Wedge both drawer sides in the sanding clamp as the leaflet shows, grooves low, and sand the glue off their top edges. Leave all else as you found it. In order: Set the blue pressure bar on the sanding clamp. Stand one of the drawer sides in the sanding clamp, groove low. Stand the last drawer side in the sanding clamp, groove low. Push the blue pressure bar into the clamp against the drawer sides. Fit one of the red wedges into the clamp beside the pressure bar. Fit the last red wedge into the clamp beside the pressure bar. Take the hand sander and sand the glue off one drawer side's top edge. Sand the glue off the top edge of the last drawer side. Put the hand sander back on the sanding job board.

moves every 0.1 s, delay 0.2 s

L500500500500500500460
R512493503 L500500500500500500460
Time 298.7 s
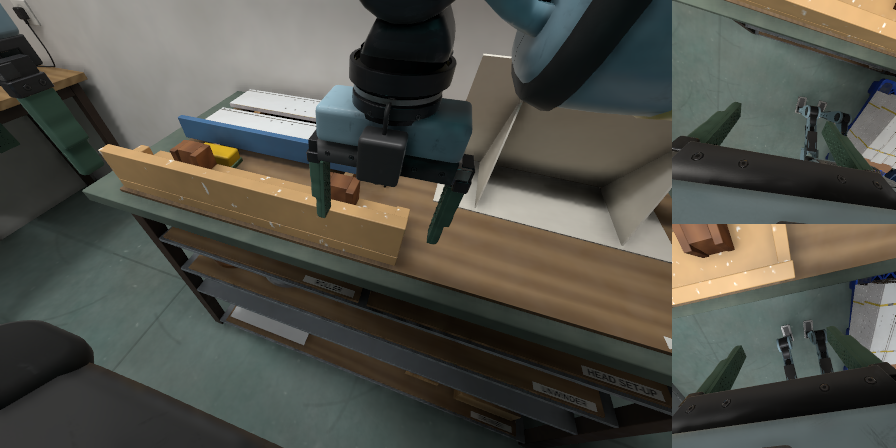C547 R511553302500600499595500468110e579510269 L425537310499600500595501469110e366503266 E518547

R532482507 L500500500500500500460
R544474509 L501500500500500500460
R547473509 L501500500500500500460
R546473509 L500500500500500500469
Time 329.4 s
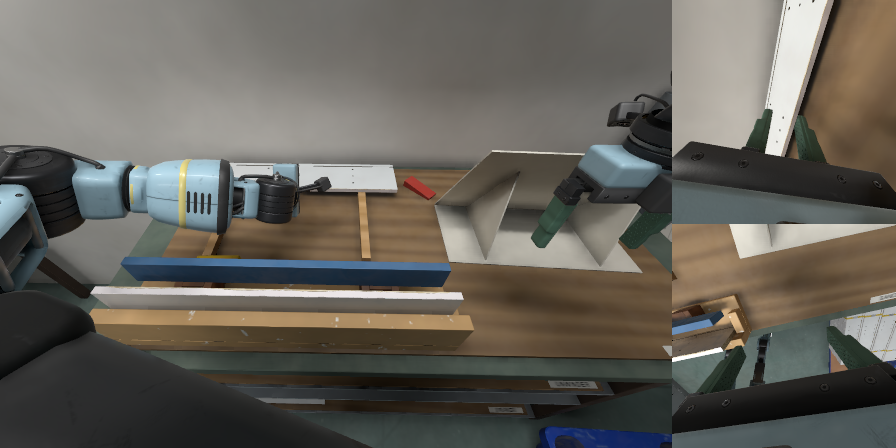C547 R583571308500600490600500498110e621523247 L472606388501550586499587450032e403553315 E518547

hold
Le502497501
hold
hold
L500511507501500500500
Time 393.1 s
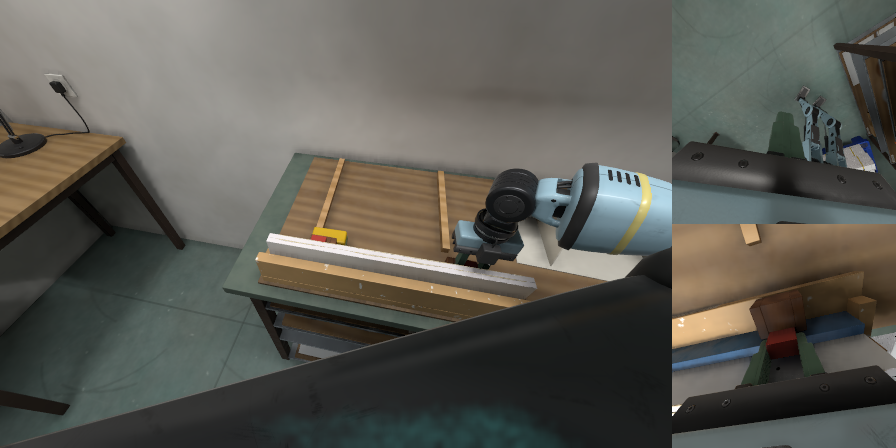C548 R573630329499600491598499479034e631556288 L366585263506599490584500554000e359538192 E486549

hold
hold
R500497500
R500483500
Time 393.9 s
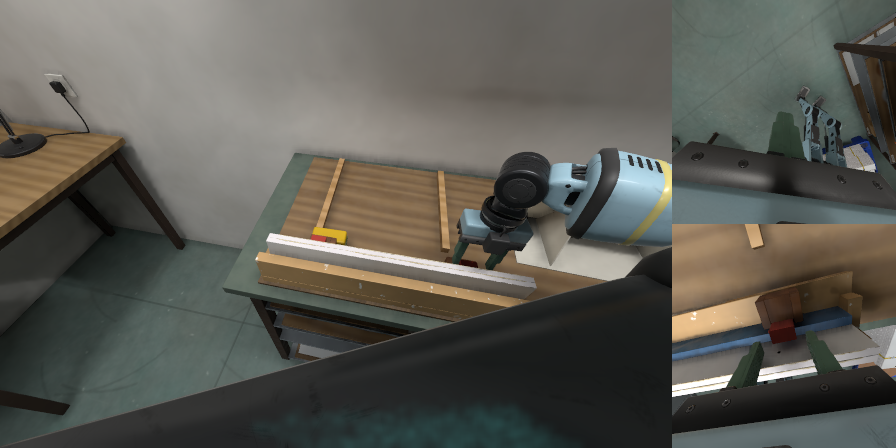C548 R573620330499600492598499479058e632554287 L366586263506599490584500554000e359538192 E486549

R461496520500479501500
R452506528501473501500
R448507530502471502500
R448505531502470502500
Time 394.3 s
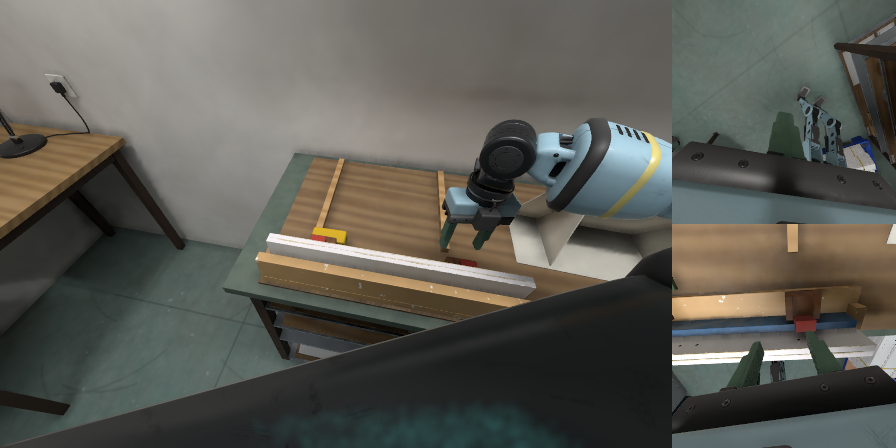C548 R561612336499600492600501502058e627553295 L366586263506599490584500554000e358538192 E486549

R449503532502469502500
R448503532502469502500e451503532
R448504532502470502500e449501529
R447506531503469501500e447502524
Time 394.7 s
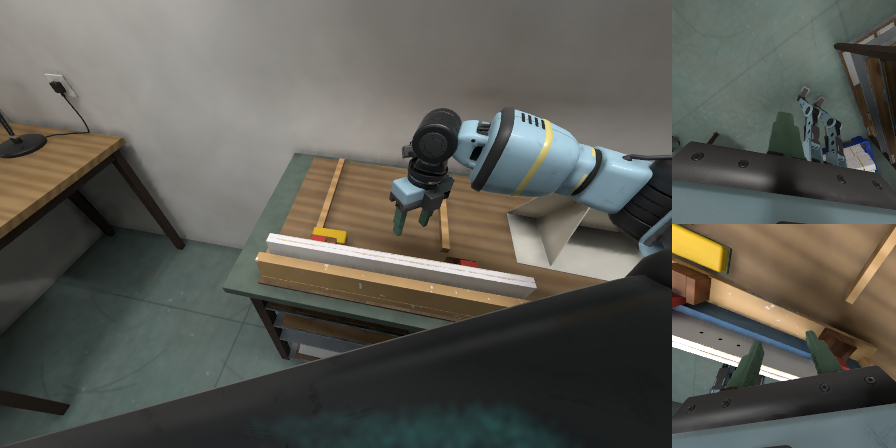C548 R538614350499600493588504547058e607559312 L366585263506599490584500554000e358538192 E486549

R448509529503469501500
R447512527503468501500
R448518523503468501500
R452522518504471500500
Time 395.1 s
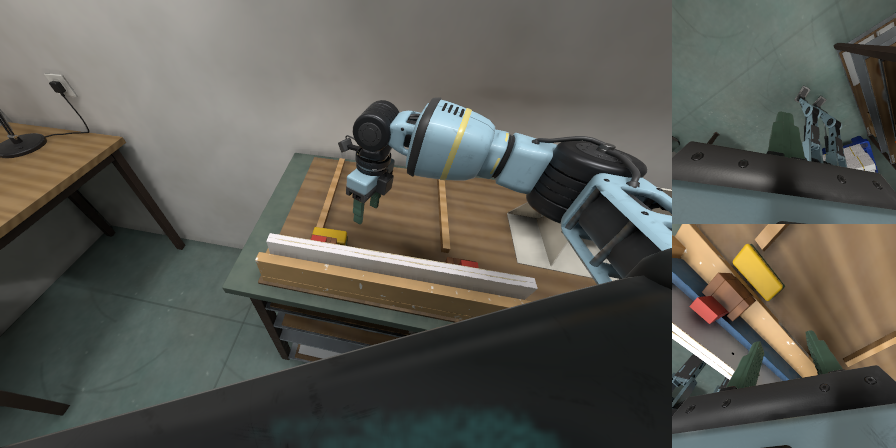C548 R515617363500600496557504582058e583559323 L366585263506599490584500554000e359538191 E486549

R459523513503475500500
R476515507502485500500
R493506502
hold
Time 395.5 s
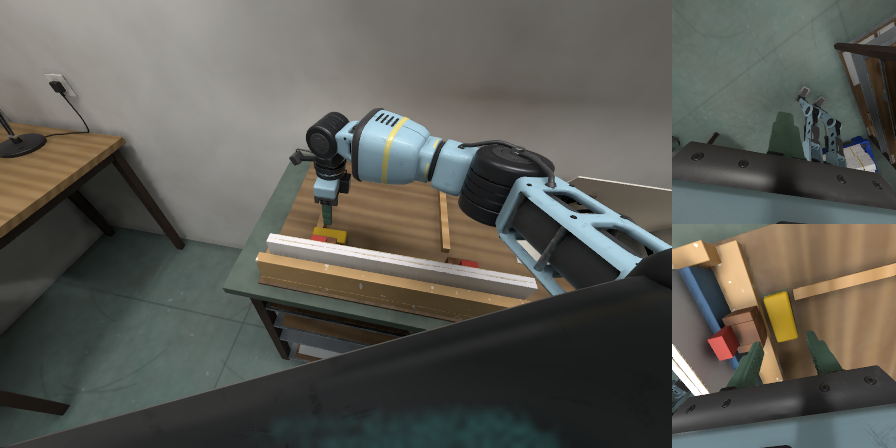C548 R495625370501600499519501598058e559562325 L366585263506599490584500554000e359538191 E486549

hold
hold
hold
hold
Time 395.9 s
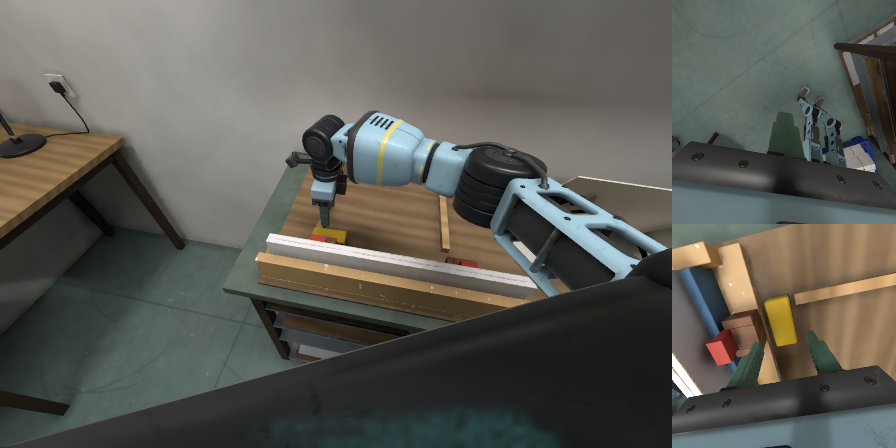C548 R495626370500600500518500598058e556563325 L366585263506599490584500554000e358538191 E486549

R500501501
hold
R499500500
hold
hold
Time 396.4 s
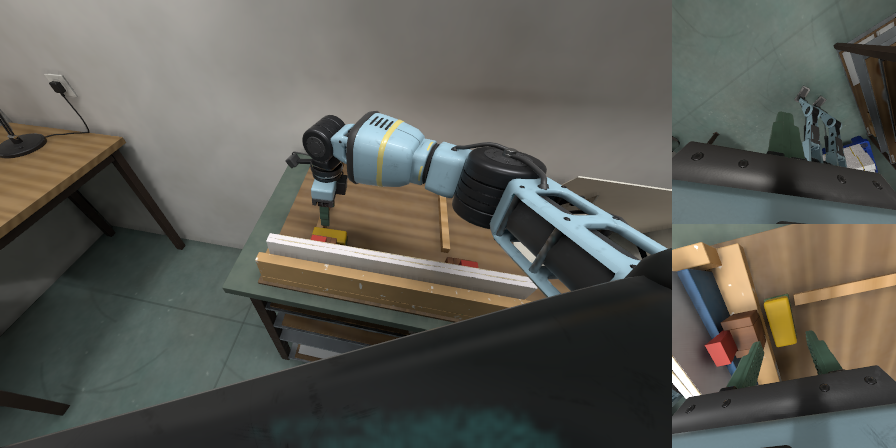C548 R495626370500600500518500598058e556563325 L366585263506599490584500554000e359538191 E486549

R500511499496500501495
R500522499493500501500
R499526499492501500500
R499523499494501500500
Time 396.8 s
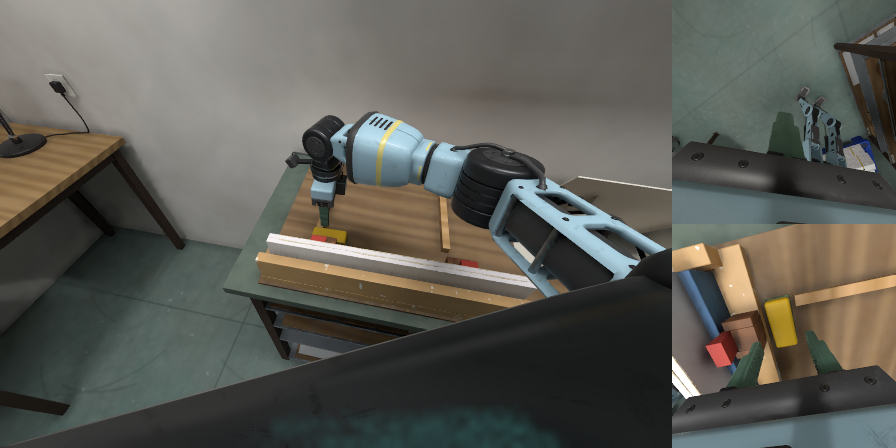C548 R495628370500600498518502598057e555564325 L366585263506599490584500554000e359538192 E486549

R500522499496500501500
R500521499
R500517499
R500512498
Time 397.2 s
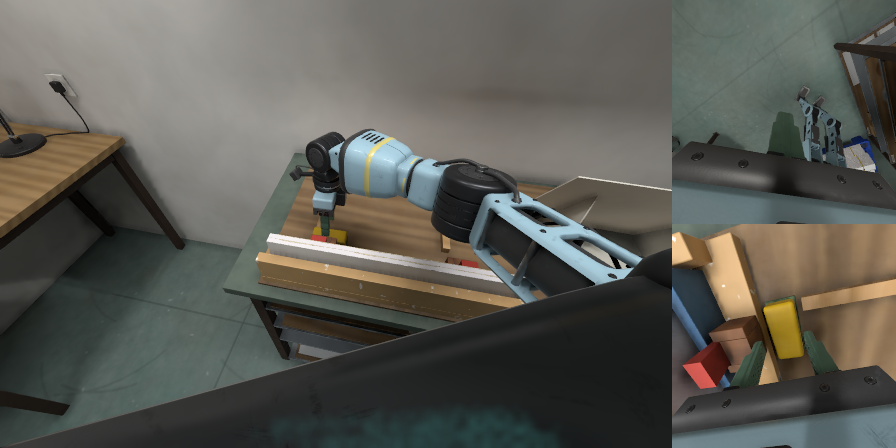C548 R495638369499599488519512597053e548569322 L366585263506599490584500554000e359538191 E486549

R499506499
R500502500
R500500500
hold
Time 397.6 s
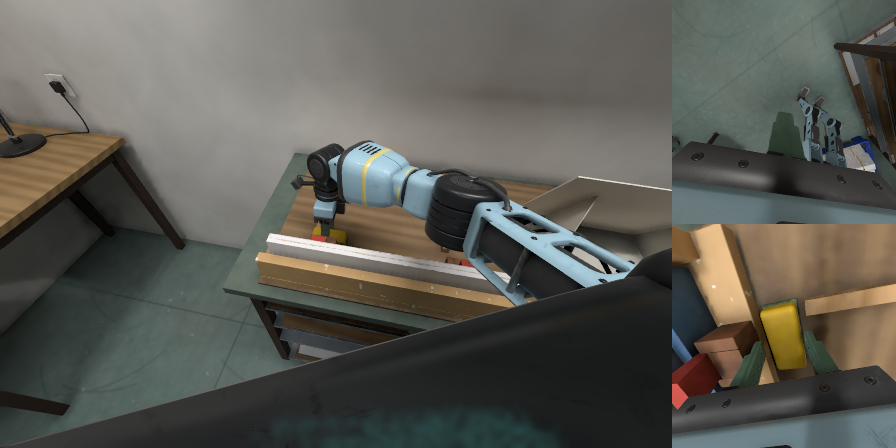C548 R494644369499599488519512597053e546571321 L366585263506599490584500554000e359538191 E486549

R500501500
R500506500
R500510501
R500509502505500500500e505501501
R500506503509500499500
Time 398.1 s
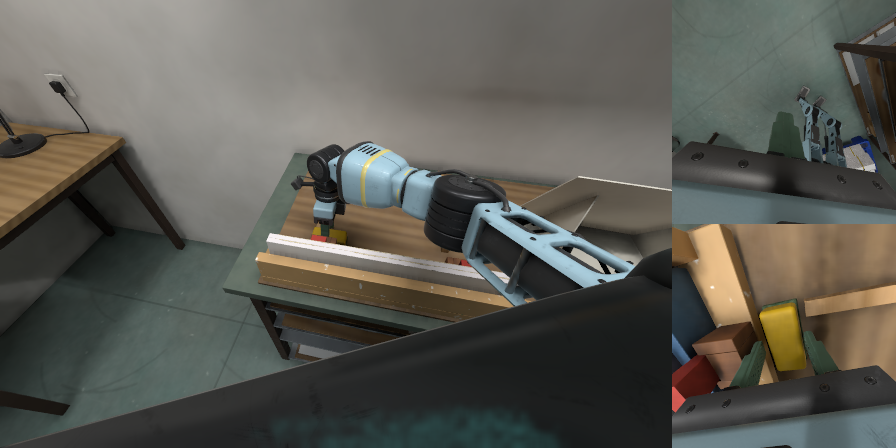C548 R494645369499599488519512597053e546572321 L366585263506599490584500554000e359538191 E486549

R501508502508500499500
R500511501505500499500
R500508501
hold
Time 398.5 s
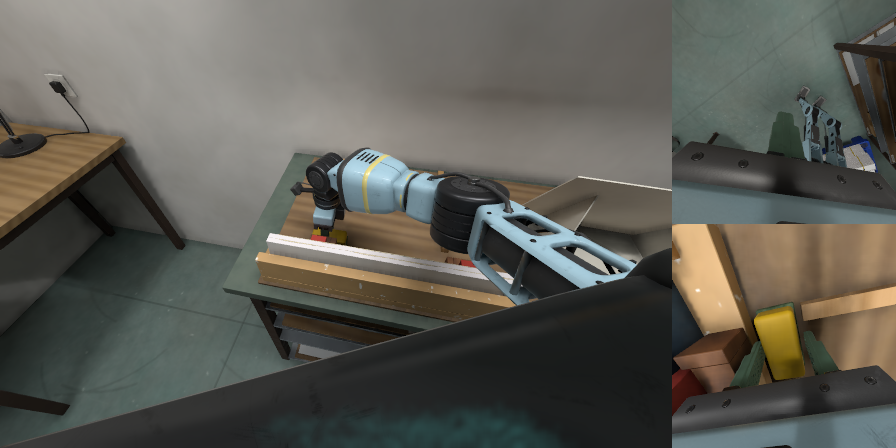C548 R494649370500600497519503598053e548573321 L366585263506599490584500554000e358538192 E486549

hold
hold
hold
R500500499500500500460
R500500500500500500460
